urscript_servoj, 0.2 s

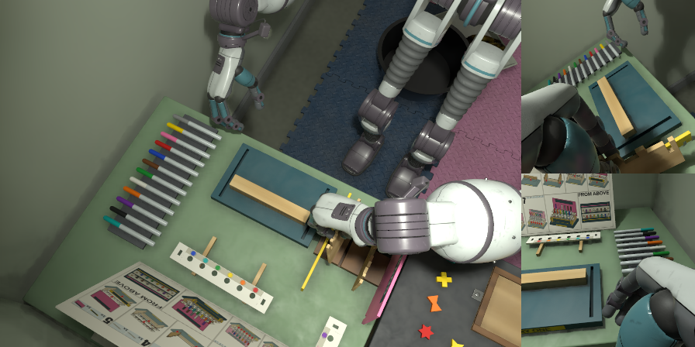R joints -3 23 18 125 47 -72 26, 473 -318 79, 1 54 -84, 97 -22 -13, 50, tips 22 23 153, 30 93 155, 6 93 154. L joints 51 22 -38 103 59 -92 -35, 617 16 151, -2 14 -99, -11 98 14, 2, tips 21 -45 153, 29 -66 155, 6 -68 154. Torso joints 525. Camera 927 46 1147, -30 -22 -93, -57 82 -1
servoj([-0.0552, 0.4043, 0.3104, 2.1791, 0.8259, -1.2569, 0.4492]) # right
rq_move(148) # right
set_thumb([0.022, 0.023, 0.153]) # right
set_index([0.030, 0.093, 0.155]) # right
set_middle([0.006, 0.093, 0.154]) # right
servoj([0.8937, 0.3892, -0.6563, 1.7942, 1.0337, -1.6041, -0.6095]) # left
rq_move(252) # left
set_thumb([0.021, -0.045, 0.153]) # left
set_index([0.029, -0.066, 0.155]) # left
set_middle([0.006, -0.068, 0.154]) # left
set_torso([0.525])

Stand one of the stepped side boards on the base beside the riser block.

rq_move(147) # right
servoj([0.9033, 0.3328, -0.6701, 1.8343, 1.0261, -1.6095, -0.5349]) # left
rq_move(255) # left
set_thumb([0.022, -0.057, 0.149]) # left
set_index([0.029, -0.057, 0.152]) # left
set_middle([0.006, -0.066, 0.153]) # left
